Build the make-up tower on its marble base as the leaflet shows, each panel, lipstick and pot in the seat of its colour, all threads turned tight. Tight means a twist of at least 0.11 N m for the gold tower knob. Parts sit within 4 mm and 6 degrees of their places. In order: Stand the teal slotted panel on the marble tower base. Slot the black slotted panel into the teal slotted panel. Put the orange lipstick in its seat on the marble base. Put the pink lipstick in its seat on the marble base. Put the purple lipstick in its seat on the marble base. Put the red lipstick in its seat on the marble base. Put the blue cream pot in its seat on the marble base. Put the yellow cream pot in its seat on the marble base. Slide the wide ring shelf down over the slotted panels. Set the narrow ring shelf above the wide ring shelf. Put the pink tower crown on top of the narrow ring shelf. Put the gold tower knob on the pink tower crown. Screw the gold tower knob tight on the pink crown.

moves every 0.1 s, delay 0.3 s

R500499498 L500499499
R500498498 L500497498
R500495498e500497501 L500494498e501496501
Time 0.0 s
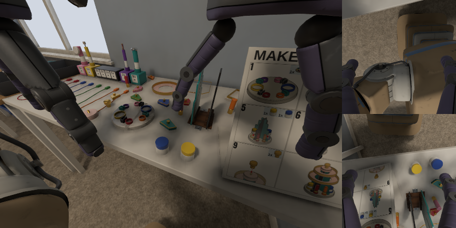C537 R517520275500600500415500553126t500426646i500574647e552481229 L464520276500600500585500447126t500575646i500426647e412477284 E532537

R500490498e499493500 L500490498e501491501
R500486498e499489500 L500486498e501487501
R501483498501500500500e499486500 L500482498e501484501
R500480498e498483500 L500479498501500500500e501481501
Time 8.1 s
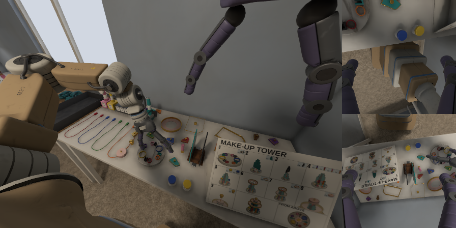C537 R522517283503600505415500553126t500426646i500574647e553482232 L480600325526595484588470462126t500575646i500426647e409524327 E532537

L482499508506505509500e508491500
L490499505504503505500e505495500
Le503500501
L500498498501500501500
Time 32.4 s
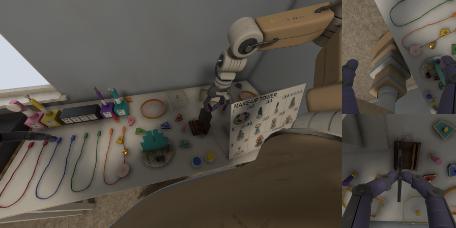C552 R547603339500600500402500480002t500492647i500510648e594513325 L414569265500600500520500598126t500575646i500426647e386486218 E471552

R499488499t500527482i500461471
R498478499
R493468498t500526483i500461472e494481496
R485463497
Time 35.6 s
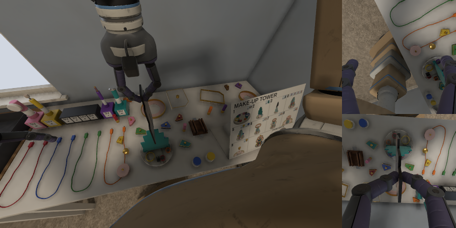C552 R481549302500600500402500478000t500494645i500508646e539474299 L414569265500600500520500598126t500575646i500426647e387486219 E471552

hold
R502500499501500502500
R503501499502500504500
R503502498502500504500
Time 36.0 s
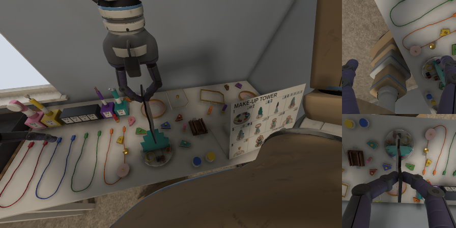C552 R481549303500600500402500478000t500494645i500508646e539474300 L414569265500600500520500598126t500575646i500426647e387486218 E471552

R503502498501500503500
R502503499500500502500
R502504500
R501504500t500525484i500460471
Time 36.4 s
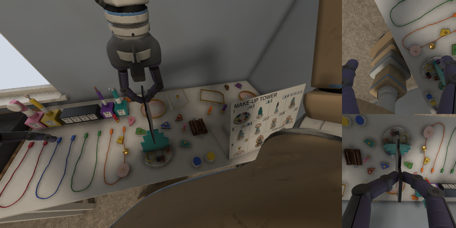C552 R482550302496600503402496478000t500494645i500508646e542474302 L414569265500600500520500598126t500575646i500426647e387486218 E471552

R502504499
R502504499
R501505499
R501507499
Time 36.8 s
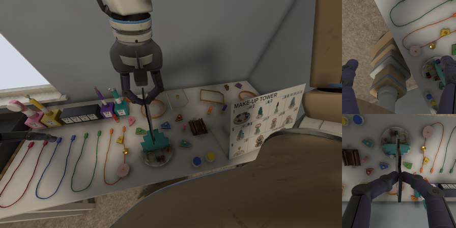C552 R482552303494600502403495478000t500494645i500508646e543475304 L414569265500600500520500598126t500575646i500426647e387486218 E471552

R501510499
R502515499
R502520499
R502522499
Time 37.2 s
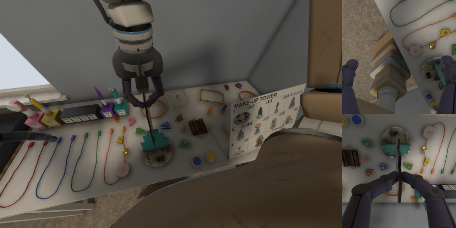C552 R482555302494600502402495478000t500494645i500508646e542477305 L414569265500600500520500598126t500575646i500426647e387486218 E471552

R501522500
R501523499
R501522499
R502515499e495506504
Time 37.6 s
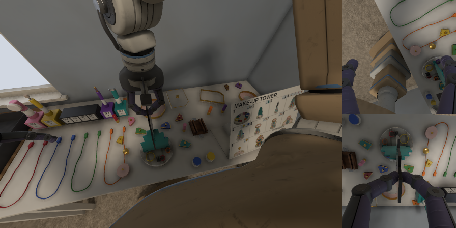C552 R482564302495600502403495478000t500494645i500508646e540480309 L414569265500600500520500598126t500575646i500426647e387486218 E471552

R502508500
hold
hold
hold
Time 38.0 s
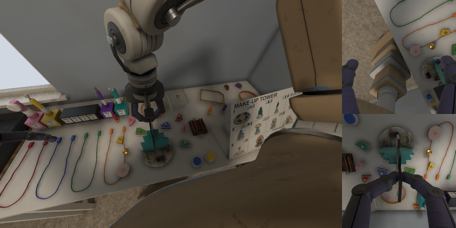C552 R482573302495600502403495478000t500494645i500508646e538485313 L414569265500600500520500598126t500575646i500426647e387486218 E471552

hold
R501499499
R501498499
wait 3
R501501499
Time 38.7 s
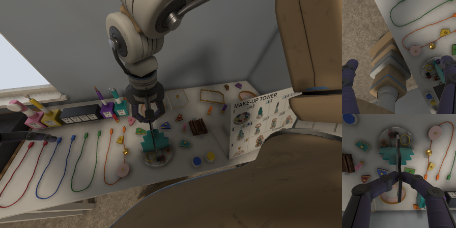C552 R482573302494600502403495478000t500494645i500508646e537485313 L414569265500600500520500598126t500575646i500426647e387486218 E471552

R501504499501500501500
R502505499
R502504499
R502504499
R501504499
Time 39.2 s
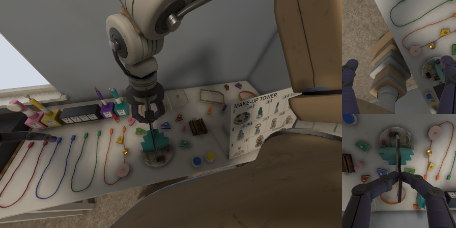C552 R482574302494600503403495478000t500494645i500508646e537485313 L414569265500600500520500598126t500575646i500426647e387486218 E471552

R501504500
R501505500
R501508499
R501512499
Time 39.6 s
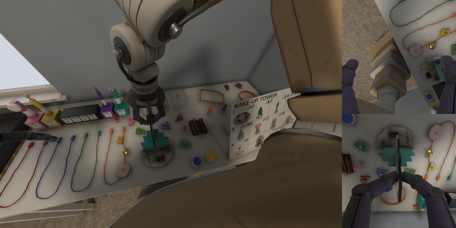C552 R482576302494600503403495478000t500494645i500508646e537486314 L414569265500600500520500598126t500575646i500426647e387486218 E471552

R501519499
R502524499
R502528499
R502527499
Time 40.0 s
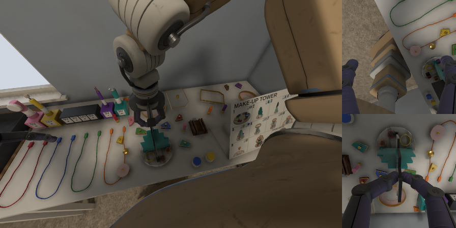C552 R482580303494600503403495478000t500494645i500508646e535489315 L414569265500600500520500598126t500575646i500426647e387486218 E471552

R501520499e491512504
R501514499e494507502
R501510499
R502508500
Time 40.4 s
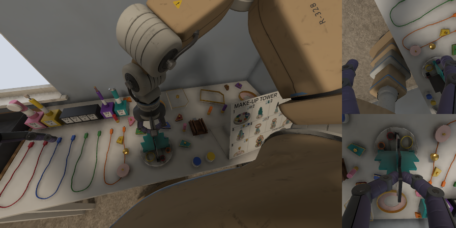C552 R482592302494600503403495478000t500494645i500508646e531496319 L414569265500600500520500598126t500575646i500426647e387486218 E471552

R501509500
R501510500
R501506499
hold
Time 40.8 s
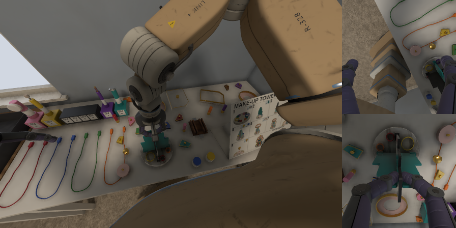C552 R482598302494600503403495478000t500494645i500508646e529498319 L414569265500600500520500598126t500575646i500426647e387486218 E471552

hold
Rt500519489i500468479
Rt500507497i500488495
Rt500499500i500501500
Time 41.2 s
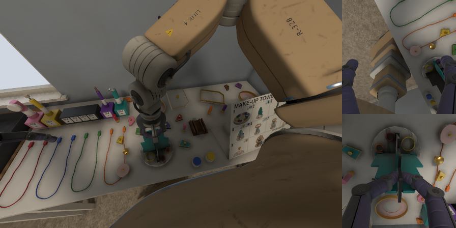C552 R482601302494600503403494478000t500493645i500509646e528501320 L414569265500600500520500598126t500575646i500426647e387487218 E471552

R502500499t500497500i500503500
Rt500495500i500504500
Rt500490500i500508500
Rt500491501
Ri500505500
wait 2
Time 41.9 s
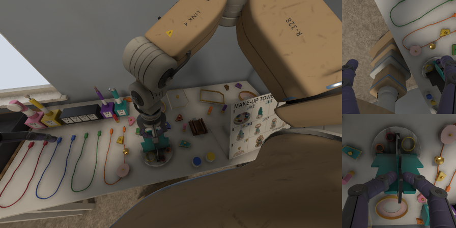C552 R482601302494600503403494478010t500487645i500513647e528501320 L414569265500600500520500598126t500575646i500426647e387486218 E471552

R501497499
R501492499
R501486500
R502479500
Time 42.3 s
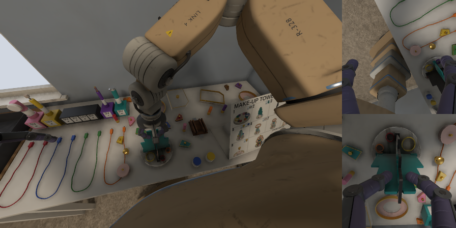C552 R482601302494600503403495478020t500481646i500518647e528501320 L414569265500600500520500598126t500575646i500426647e387486218 E471552

R502474500
R501476499
R501482499
R501489500
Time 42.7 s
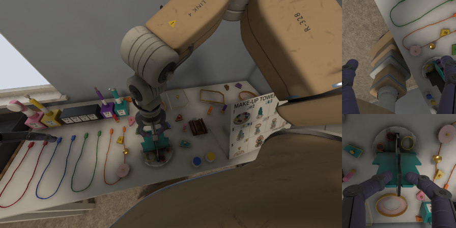C552 R482596302494600503403494478020t500481646i500518647e530498319 L414569265500600500520500598126t500575646i500426647e387486218 E471552

hold
hold
hold
R509499506500503500500t500494500i500506500
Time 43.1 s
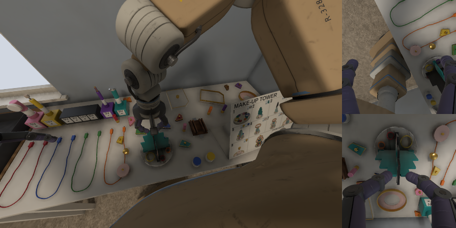C552 R482588302494600503403494478020t500481646i500518647e532493318 L414569265500600500520500598126t500575646i500426647e387487219 E471552

R519499514500506499500t500487500i500513500e516498506
R531499523500510499500e527498509
R539499529500512499500
R543499533500513498500i500503500
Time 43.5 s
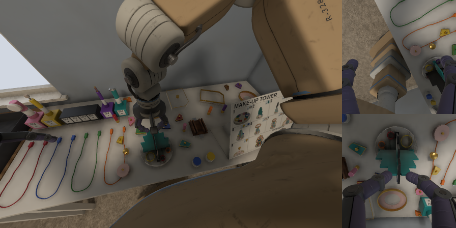C552 R483588303494600503402495480023t500480646i500519647e534493319 L414569265500600500520500598126t500575646i500426647e387487219 E471552

R544499534501514498500
R543500534501514498500
R543501533501514498500e538504505
R543503534501514498500e535506503
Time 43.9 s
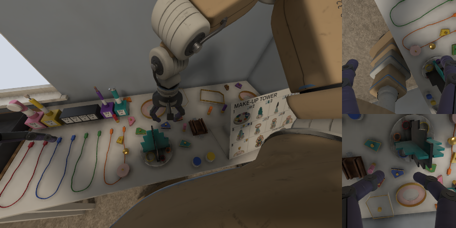C552 R497588315496600504400496495046t500469646i500531647e548493323 L414569265500600500520500598126t500575646i500426647e387486218 E471552

R541506533501514498500e532509503
R541511532501514498500e528514504
R540515531502514498500e527520506
R538520530502514498500e525526507
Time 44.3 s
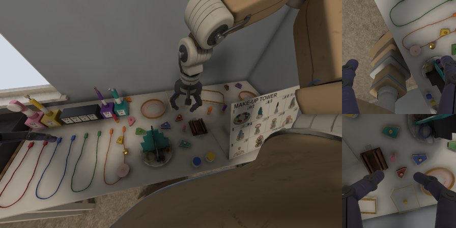C552 R515589330499600505401498516046t500469646i500531647e565496326 L414569265500600500520500598126t500575646i500426647e387487218 E471552

R537523530502514498500
R537524529502514498500
R537524529503514499500
R537525529503514499500e516525503
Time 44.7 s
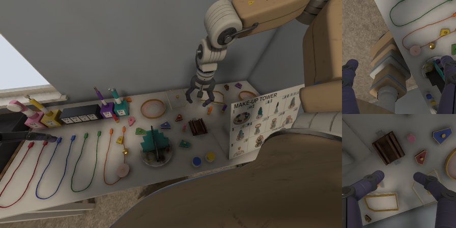C552 R531596344502600506407500536046t500469646i500531647e578504328 L414569265500600500520500598126t500575646i500426647e387486218 E471552

R536524529503514499500e513525503
R535525528503513498500e510526503
R532525526503512499500e505523503
R521524517502508499500e502520503
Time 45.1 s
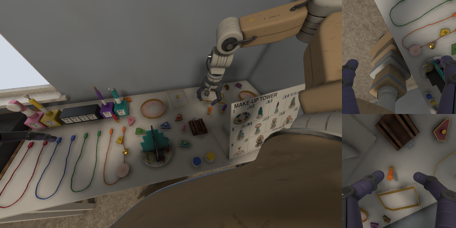C552 R547606356505600507416501554046t500469646i500531647e586513329 L414569265500600500520500598126t500575646i500426647e387486218 E471552

R510520508502504500500e500519503
R502512502
hold
hold
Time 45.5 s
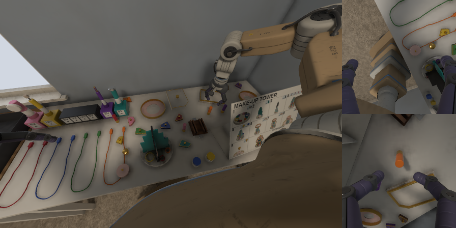C552 R559616366508599508426501567046t500468646i500531647e590523330 L414569265500600500520500598126t500575646i500426647e386486218 E471552

hold
hold
hold
R498498498
R497498497
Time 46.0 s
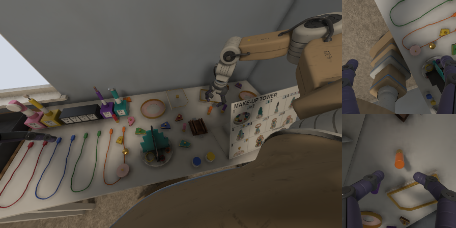C552 R561621368508599509427500568046t500468646i500531647e590526330 L414569265500600500520500598126t500575646i500426647e387486218 E471552

hold
hold
R500498499
Rt500504500i500496500
R500503499t500505500i500495500
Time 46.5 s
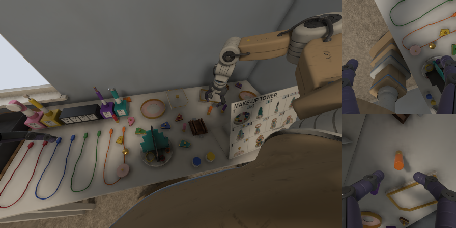C552 R560621367508599509427500568046t500468646i500531647e590526330 L414569265500600500520500598126t500575646i500426647e387486218 E471552

R500510499t500505500i500495500
R500516499t500505500i500495500e496514503
R501518499500501500500t500505500i500495500e496516503
R501517499t500505500i500495500
R500515500t500505500i500495500
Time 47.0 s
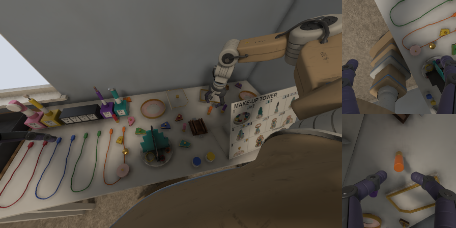C552 R560624368508599509427500568036t500474646i500526647e589527330 L414569265500600500520500598126t500575646i500426647e387486218 E471552

R500509499t500505500i500495500
Rt500505500i500495500
Rt500505500i500495500
R500498499t500505500i500495500
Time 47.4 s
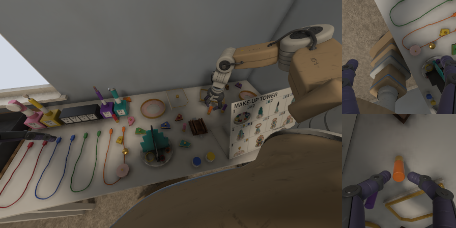C552 R561632368508599508427500569024t500480646i500520647e588532331 L414568265500600500520500598126t500575646i500426647e387486218 E471552

Rt500502499i500497499
Rt500506497i500490496
Rt500511495i500483492
R499490498t500513494i500481491
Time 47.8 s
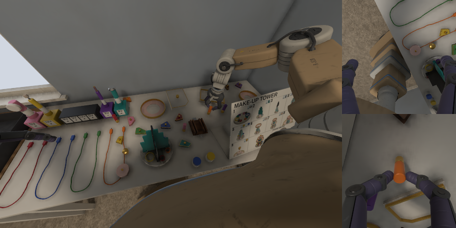C552 R561632368508599509427500569016t500484647i500517647e588532331 L414568265500600500520500598126t500575646i500426647e387486218 E471552

R498480497500499500500i500481492
R491472488499493500500
R482470477499486500500
R474473468499481500500
